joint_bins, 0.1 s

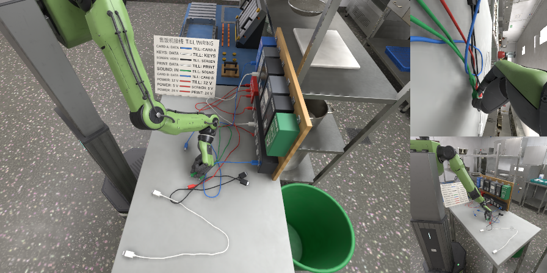R joints -17 33 73 -107 82, 78 -490 843, -74 16 -65, -25 -97 4, 1, tips 15 37 123, 16 59 125, 7 45 62, -10 44 56. Torso joints 880. Base. Camera -201 -787 1628, 46 40 -79, 68 -73 2

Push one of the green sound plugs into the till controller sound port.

129 128 126 130 128 0 128 128 128 128 128 128 128 128 128 128 128 128 128 128 128 128
